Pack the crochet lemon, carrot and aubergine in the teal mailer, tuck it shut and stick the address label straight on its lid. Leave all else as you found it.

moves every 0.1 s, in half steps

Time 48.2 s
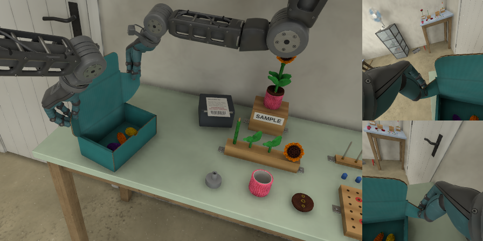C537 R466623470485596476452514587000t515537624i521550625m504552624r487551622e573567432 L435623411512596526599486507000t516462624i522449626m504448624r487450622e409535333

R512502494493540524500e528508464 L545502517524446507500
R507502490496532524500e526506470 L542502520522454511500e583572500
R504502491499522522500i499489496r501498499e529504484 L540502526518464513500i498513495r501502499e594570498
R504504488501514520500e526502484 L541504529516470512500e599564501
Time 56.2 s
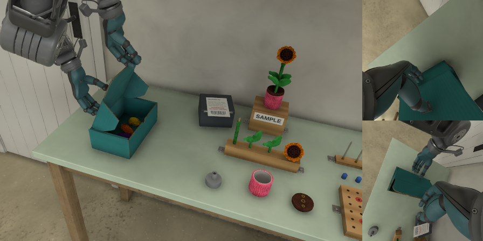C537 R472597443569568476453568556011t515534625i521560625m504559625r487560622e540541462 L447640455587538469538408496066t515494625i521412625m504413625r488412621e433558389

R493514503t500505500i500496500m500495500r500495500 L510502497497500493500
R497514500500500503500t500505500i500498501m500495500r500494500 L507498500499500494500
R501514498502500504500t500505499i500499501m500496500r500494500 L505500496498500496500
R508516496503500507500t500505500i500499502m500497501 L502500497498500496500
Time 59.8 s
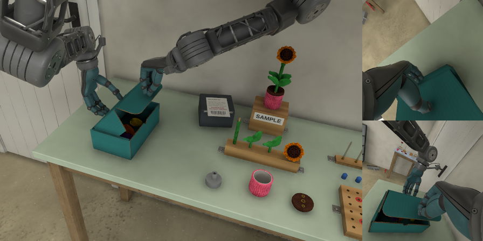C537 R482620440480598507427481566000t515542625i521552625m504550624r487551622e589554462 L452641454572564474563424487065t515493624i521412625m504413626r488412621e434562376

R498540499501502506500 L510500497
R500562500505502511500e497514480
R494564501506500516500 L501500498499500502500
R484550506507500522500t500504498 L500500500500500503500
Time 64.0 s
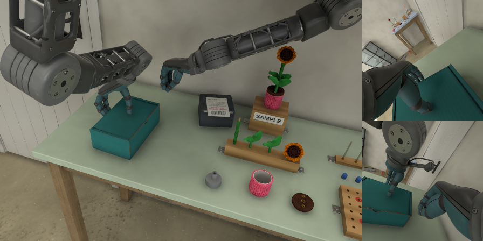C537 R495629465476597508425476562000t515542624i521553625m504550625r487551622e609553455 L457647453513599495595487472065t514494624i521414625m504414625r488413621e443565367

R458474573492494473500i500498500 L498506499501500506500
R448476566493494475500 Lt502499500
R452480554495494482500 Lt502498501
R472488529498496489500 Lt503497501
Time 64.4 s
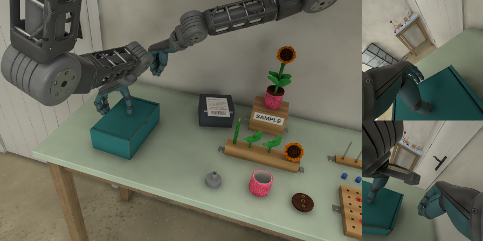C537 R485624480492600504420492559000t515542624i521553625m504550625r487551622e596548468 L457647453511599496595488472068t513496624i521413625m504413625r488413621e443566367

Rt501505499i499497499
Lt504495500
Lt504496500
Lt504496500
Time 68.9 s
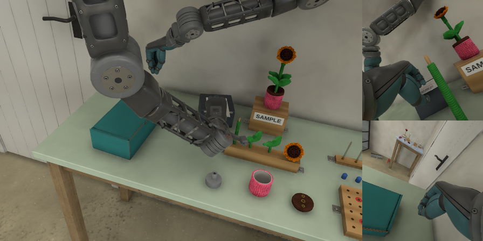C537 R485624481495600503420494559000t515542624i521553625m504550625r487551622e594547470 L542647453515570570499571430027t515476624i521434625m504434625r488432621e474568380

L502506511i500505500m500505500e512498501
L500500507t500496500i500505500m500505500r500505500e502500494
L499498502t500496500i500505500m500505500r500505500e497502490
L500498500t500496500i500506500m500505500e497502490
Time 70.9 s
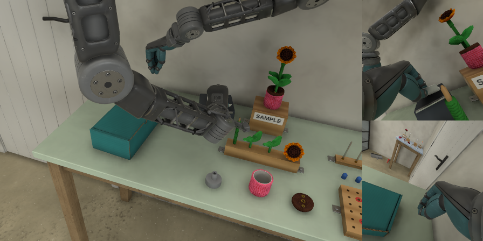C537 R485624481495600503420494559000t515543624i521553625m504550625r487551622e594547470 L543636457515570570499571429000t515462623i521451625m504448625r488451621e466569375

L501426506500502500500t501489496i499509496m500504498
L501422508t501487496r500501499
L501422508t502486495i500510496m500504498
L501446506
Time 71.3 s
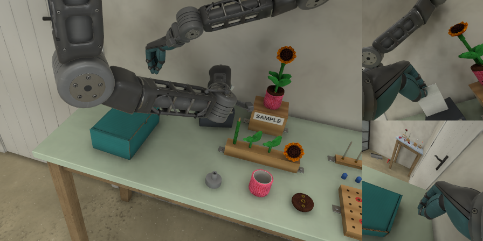C537 R485623481495600503420494559000t515543624i521553625m504550625r487551622e594547470 L543619458515570569499570429000t515461623i521451625m504449624r488452621e458568371

L500478503
L499496502
hold
hold
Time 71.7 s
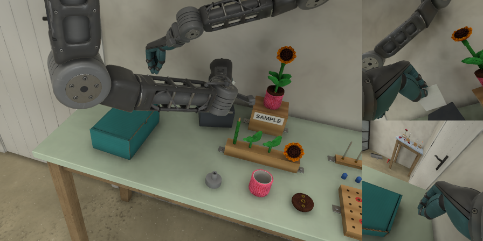C537 R485624481495600503420494559000t515543624i521553625m504550625r487551622e594547470 L543616459515570570499571429000t515462623i522452625m504449624r488452620e457568370

B504504497
Lt501486495m501505498 B513513490
B523526481
B531536474
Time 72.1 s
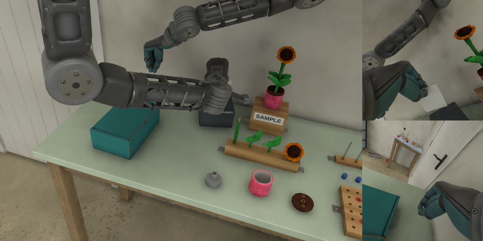C537 R482624484495600504421494561000t515543624i521553625m504550625r487551622e590547470 L539616461517570569497571429000t515462624i522453625m505449625r488452620e450568375

L494502501 B535541471
B533540472
R502500501 B527535476
B518524483
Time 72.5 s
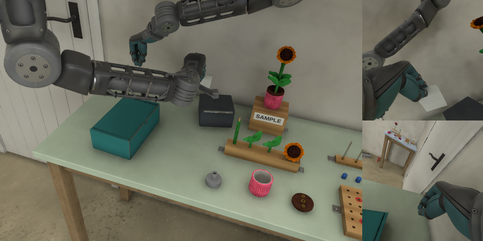C537 R469623493495600504426493567000t515543624i521553625m504550625r487551622e576547471 L525616466522570568492571430000t515462624i522453625m505449625r488452620e429568388

B508511492
hold
hold
Lm500506497
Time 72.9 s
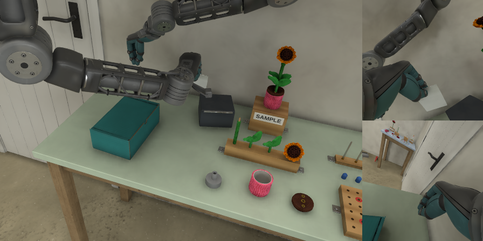C537 R467624496495600504427494569000t515543624i521553625m504550625r487551622e574547471 L522616467524570567490571430000t515462624i522453625m505449625r488452620e426568390

hold
hold
hold
R512500489 L467504484512506494500
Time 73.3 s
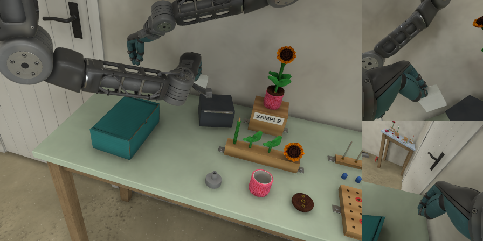C537 R467623496495600504427494569000t515543624i521553625m504550625r487551622e574547471 L522616467524570567490571430000t515462624i522453625m505450625r488452620e426568390

R528500478500498500500 L433510470524510487500
R531500470 L414514462526512484500
R534498473 L420512464525512486500
R534498475500498500500 L422512465520510489500
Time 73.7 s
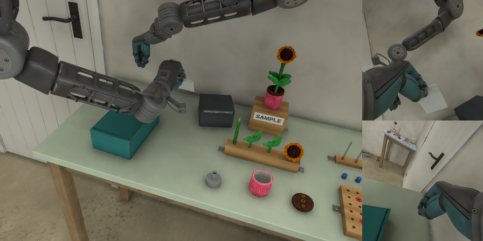C537 R472623491495600504427494568000t515543624i521553625m504550625r487551622e581546469 L509618461534557575492581442000t515462624i522453625m505450625r488452620e412566390

R532500471 L422512465516508492500
R532500471 L422510465515508493500
R532500471499498502500 L422510465513506495500
R533500474 L424512466510504497500t502486495i497510495m500506496
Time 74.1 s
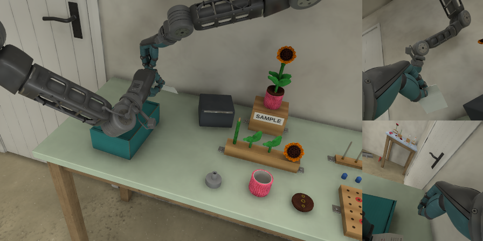C537 R480623484494600504426493567000t515543624i521553625m504550625r487551622e588545465 L490620452543544579494588453000t515462624i522453625m505450625r488452620e401562389

R532500476e527488492 L424510466508504496500
R521500481 L422510465507504497500
R510500490 L421510466506502499500
L422510465t503487496i501510496
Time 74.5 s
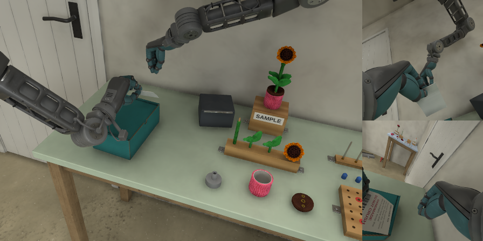C537 R485623480494600504426493567000t515543624i521553625m504550625r487551622e592544464 L473622445546540580495590458000t515462624i519452625m504451623r488452620e393557386

L430508468503500500500
R500500500 L457504482
L485502494
Lt501487495i498511495
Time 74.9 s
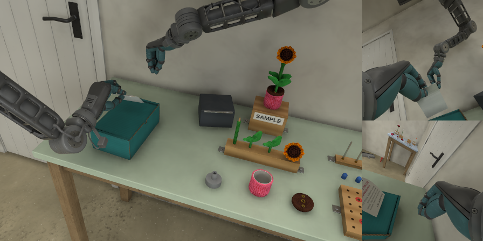C537 R485623480494600503426493567000t515543624i521553625m504550625r487551622e592544464 L463623440546539580495591459000t516462624i521451625m504451623r488452620e388555384

hold
hold
hold
L502500501
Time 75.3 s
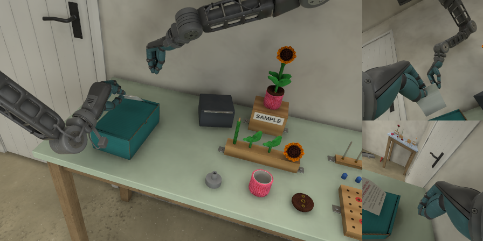C537 R485623480494600503426493567000t515543624i521553625m504550625r487551622e592544464 L463624440546539580495591459000t514462624i518452625m504451623r488452620e389555384

L502500501
L502500501
hold
hold
R498502496t500502499i500499500m500501500r500501500 L500510500502508504500
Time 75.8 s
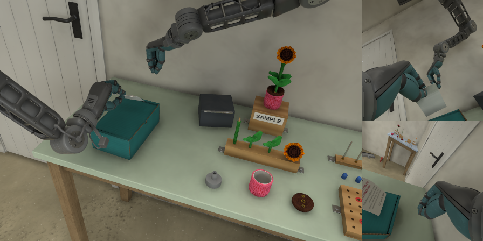C537 R485623480494600503426493567000t515543624i521553625m504550625r487551622e592544464 L464624440546539580494591459000t514462624i518452625m504451623r488452620e389555384

R494506491t500494501i500506501m500509501r500508500 L498520499503514510500
R481518472t500485501i500514501m500516502r500512500 L497524500504516512500
R469530454t500483501i500515500m500514500r500515500 L498524499504516512500
R461536444t500487500m500512500r500512500 L498522496503512507500
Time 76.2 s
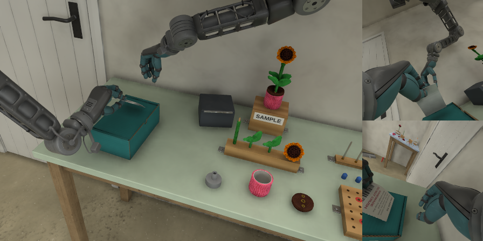C537 R481627475494600503426493567018t515531625i521564626m504563626r487562622e589548461 L464628440551540576483591463000t514462624i518452625m504451623r488452620e389555387

R460536442m500506499 L496522495
R460536442 L496526488
R461536444e457534474 L495530482
R467540450e457528477 L493530483
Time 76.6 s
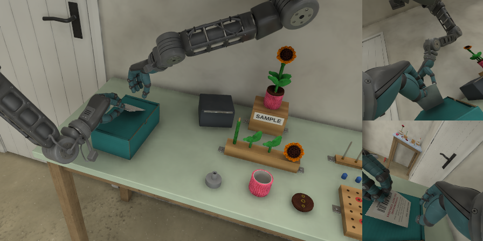C537 R473635462494600503426493566029t515525625i521569625m504569625r487570622e580556455 L463634438553540575482591464000t514462624i518452625m504451623r488452620e393558387

R474542460500502500500 L495526487
R483540476 L497518490t501487496
R492536487
R498528499
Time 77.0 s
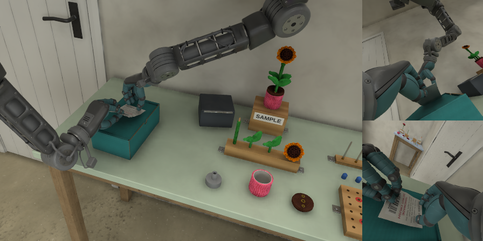C537 R469644456494600504426493567029t515525625i521569625m504569625r487570622e573560450 L462638436553540575482591464000t514462624i518452625m504451623r488452620e397560387

R500520500
R500512500
hold
R503510500
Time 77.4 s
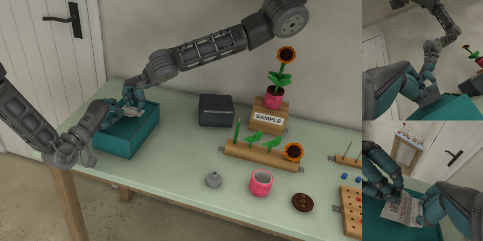C537 R468645456494600503426494567030t514524624i521569625m504569625r487570622e573561450 L462638436553540575482591463000t514462624i518452625m504451623r488452620e397560387

Rt502501500
hold
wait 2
L497498498
Rt503500500
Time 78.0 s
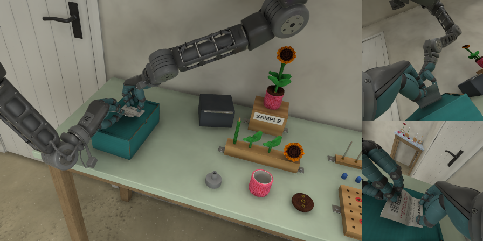C537 R468645456494600503426494567030t514524624i521569625m504569625r487570622e573561450 L462638436553540575482591463000t514462624i518452625m504451623r488452620e396560387

hold
Rt503500501
hold
Lt500493498i501506498m500502499
L498498496t499500500i500501500m500501500
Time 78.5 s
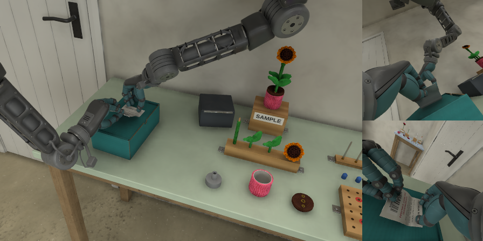C537 R469645456494600503426494567029t515524625i521569625m504569625r487570622e573561450 L462637436553540575482591463000t514463624i518451625m504451624r488452620e396559387

Lt500502500i499498500m500498500r500498500
L497498493t500504500i499496500m500496500r500495500
L493496485t501509500i499485501m500488501r500488501
L488496472t501508499i501482501m500489501r500488501
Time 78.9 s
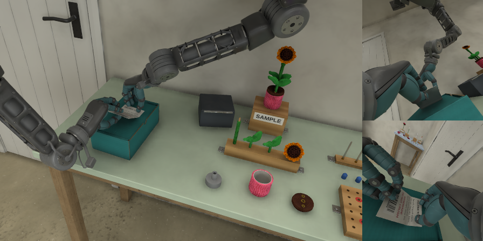C537 R468645456494600503426494567029t518525625i521569625m504569625r487570622e573561450 L461637434552540575482591464012t513472625i517445626m504443624r488444621e396559386

L483498459495496504500t502506499i502486501m500491501r500490501
Rt497500500 L483500451490492508500i503495500m500496501
Rt495499500 L478504448482486515500t502499499r500497500
Rt493499500 L475508446473480520500t501497499
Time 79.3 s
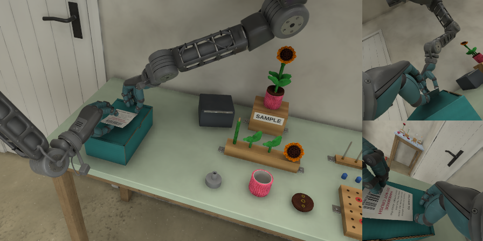C537 R468645456494600503426494567028t520526624i521569625m504569625r487570622e573561449 L458638427546548575479588456024t515476624i520436626m504437625r488437621e391556380

Rt494498500 L477518449469480523500
Rt494498500 L485528465475482519500t500498500
R506506502 L493534485484488513500t500498500
R504506498t494498500 L501534498
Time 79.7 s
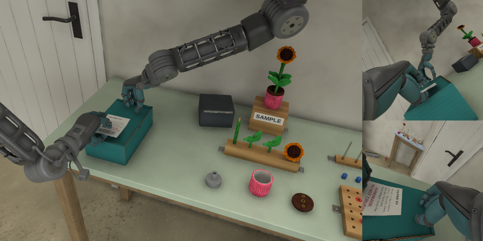C537 R468645456494600503426494567028t516526624i521569625m504569625r487570622e573561449 L453644419528567569475575438012t516464621i521436626m504437625r488436621e387553374

R498504486t494497500 L505530511t499505502
R494504474 L508522520t499512504
R491504464 L508516520t500518505
R487504459t503496501 L506514516t500523506
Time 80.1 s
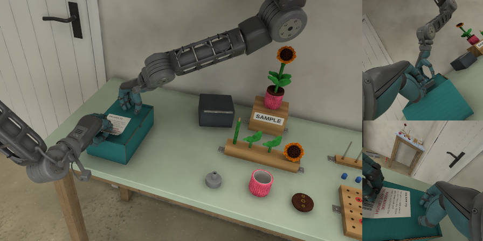C537 R465645450494600503426493567028t508526623i521569625m504569625r487570622e571562447 L454646420528568568475574437005t515457620i521436626m504437625r488436621e389554374

R487504459t505496501e483510486 Lt500527506
R489504460t506496501 Lt500529506
R489504460t507495502 L505514513t501531506
R490504459t508496502 Lt501532506
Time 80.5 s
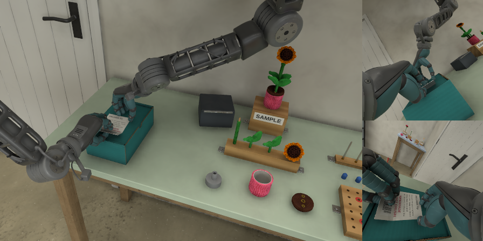C537 R462645442494600504426493567029t511525624i521569625m504569625r487570622e567564443 L454645420528568568475574437006t515458620i521436626m504437625r488436621e388554374

R490504459t508496502 Lt502533506
R490506459t508496501 Lt502534505
R493506468 Lt502535505
R497506480t508497501 Lt502536505
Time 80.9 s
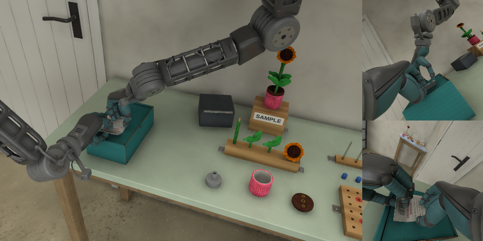C537 R460645435494600504426493567030t512523624i521569625m504569625r487570622e565566439 L454645420528567568475574438008t515460620i521436626m504437625r488436621e388554374

R501506491 Lt503537505
Rt509498501 Lt503538504
Rt510498500 Lt503539504
Rt510499500 L504516508t500518505i500507499m500505500r500504500
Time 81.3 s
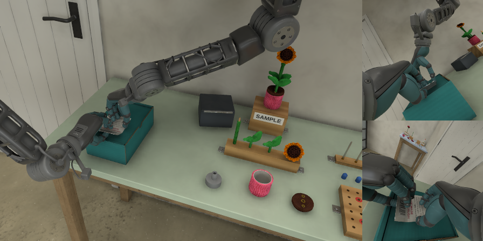C537 R459645435495600504426494567031t513523625i521569625m504569625r487570622e564566439 L454645421528567568475574438009t516461620i521437626m504437625r488436621e388554374

Rt510499500 L502512504t499513504
R502504494t509500500 L502508501t499511504i500506500m500505500r500504500
L502500501i500505500m500505500r500504500
R501502496 L500498500i500505500m500505500r500504500
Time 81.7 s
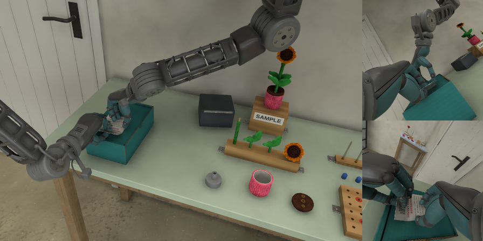C537 R460645435495600504426494567031t516523624i521569625m504569625r487570622e564566439 L454644420528567568475574438003t515462622i521445626m504444625r488442621e387553374

R499502494 L498498499i500506500m500505500r500504500
R499494494t505501500 Lt500506503i500501500m500500499r500507500
R498480496 Lt500500501i500503498m500500499r500508500
R502474511500500500500t500502500 Lt501493499i500507497m500503499r500507500
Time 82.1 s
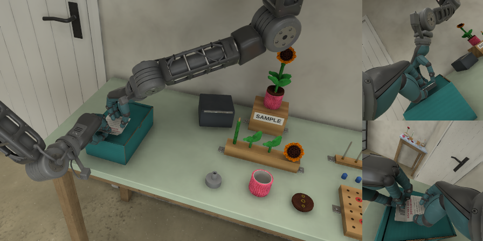C537 R460642434494600503426493567031t522523624i521569625m504569625r487570622e565566438 L454644420528567569475574438001t516463623i521448626m504446625r488450622e387553374

R511480532t495501500e515490528 L502504501t501488496i500510495m500505498
R515488548t494501500 Lr500502499
R515492555t495500500 Lt501488496i499511496m500504499r500503498
R515498555t497500500 L502496501
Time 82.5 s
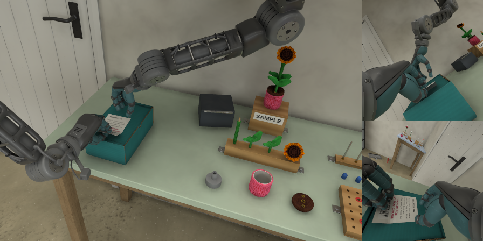C537 R463640444494600503426494567030t516524624i521569625m504569625r487570622e569564444 L454644420528567569475574438000t516462623i522449625m504449624r487451621e387553374

R515500552 L503486502t501488496
R511500537 L502480501t501487495i498510496m501504499
L500478500t501487495i498510496r501501500
R500500503 L500478500
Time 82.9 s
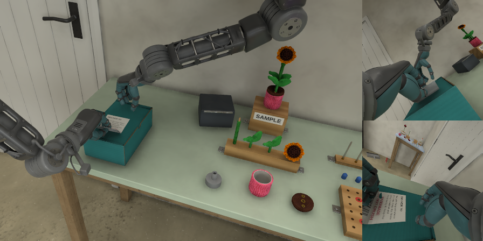C537 R465640451494600503426494567030t515524624i521569625m504569625r487570622e571562448 L454640420528567569475574438000t516461623i520450625m504451625r488452621e385551373

L499476502
L499480502
hold
hold
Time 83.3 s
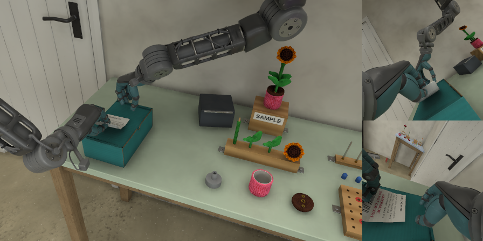C537 R464640451494600503426494567030t515524624i521569625m504569625r487570622e571562448 L454636420528567569475574438000t515460623i520450625m504451625r488452621e382549373

hold
hold
hold
L503502500
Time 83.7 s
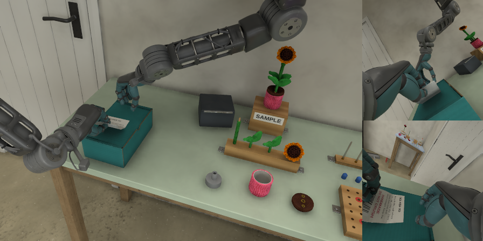C537 R465640451494600503426494567030t515524624i521569625m504569625r487570622e571562448 L454637420528567569475574438000t515461623i520450625m504451625r488452621e382549373

hold
L500502500
hold
hold
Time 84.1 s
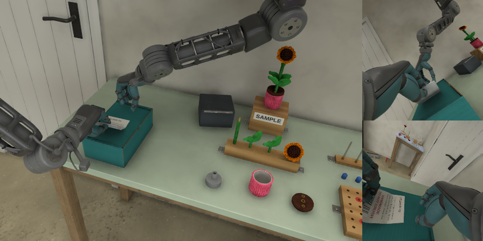C537 R465640451494600503426494567030t515524624i521569625m504569625r487570622e571562448 L454637420528567569475574438000t516460623i520450625m504451625r488452621e382549373

R497514490
R494526484 Lt501488496m500504498
R494528484e486506492
R499522494
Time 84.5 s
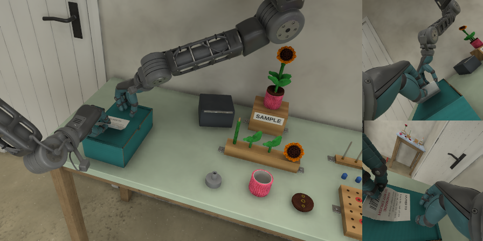C537 R464644448494600503426494567030t515524624i521569625m504569625r487570622e569563446 L454637420528567569475574438000t515461623i520450625m504451625r488452621e382549373

R500516500
R501510498
R501510498 L500498500
L502496501
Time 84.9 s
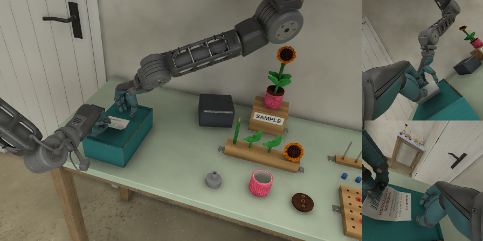C537 R463645448494600503426494567030t513524624i521569625m504569625r487570622e568563446 L454637421528567569475574438000t515461623i520450625m504451625r488452621e382549373

Rt502500500 L502490504
L503486507
Rt503500501 L503484507
L502484504
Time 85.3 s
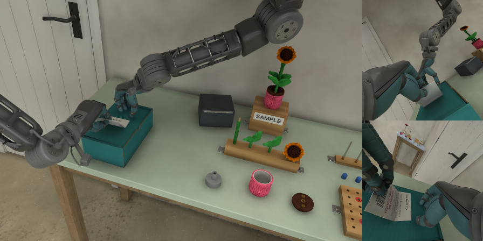C537 R463645448495600503426494567030t514524624i521569625m504569625r487570622e568563446 L455634422528567569475574438000t515461623i520450625m504451625r488452621e381548373

Rt503501501 L502482504t502487495i500511496m500505497
L503482502
L502482504
Rt498500500 L502480504
